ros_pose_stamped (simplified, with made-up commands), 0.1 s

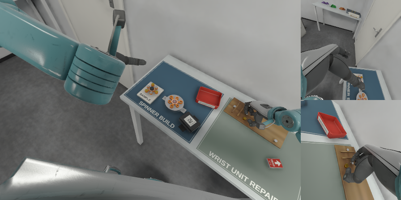R 489 -366 23, 0 0 -100, 99 15 0, 14, tips 17 26 107, 17 67 108, 7 43 74. L 420 143 336, 72 -36 -59, -23 -93 29, 96, tips 15 12 123, 21 -106 124, 4 -106 125. Base. Camera 114 12 626, 54 10 -83, 18 -98 0
right_pose: {position: {x: 0.4894, y: -0.3662, z: 0.0231}, orientation: {x: 0.651, y: 0.759, z: 0.001, w: 0.000}}
right_gripper: {position: 0.0140}
right_thumb: {thumb_x: 0.0171, thumb_y: 0.0263, thumb_z: 0.1069}
right_index: {index_x: 0.0174, index_y: 0.0673, index_z: 0.1078}
right_middle: {middle_x: 0.0065, middle_y: 0.0433, middle_z: 0.0744}
left_pose: {position: {x: 0.4198, y: 0.1429, z: 0.3365}, orientation: {x: 0.890, y: -0.045, z: 0.416, w: 0.182}}
left_gripper: {position: 0.0960}
left_thumb: {thumb_x: 0.0152, thumb_y: 0.0119, thumb_z: 0.1231}
left_index: {index_x: 0.0212, index_y: -0.1056, index_z: 0.1242}
left_middle: {middle_x: 0.0041, middle_y: -0.1062, middle_z: 0.1253}
base: {forward: 0.0000, left: 0.0000, turn_left: 0.000}

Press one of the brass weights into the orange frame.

right_pose: {position: {x: 0.4898, y: -0.3622, z: 0.0129}, orientation: {x: 0.651, y: 0.759, z: 0.001, w: 0.001}}
right_gripper: {position: 0.0097}
right_thumb: {thumb_x: 0.0171, thumb_y: 0.0292, thumb_z: 0.1069}
right_index: {index_x: 0.0174, index_y: 0.0625, index_z: 0.1078}
right_middle: {middle_x: 0.0065, middle_y: 0.0442, middle_z: 0.0737}
left_pose: {position: {x: 0.4199, y: 0.1430, z: 0.3363}, orientation: {x: 0.890, y: -0.045, z: 0.416, w: 0.182}}
base: {forward: -0.0001, left: -0.0001, turn_left: 0.000}
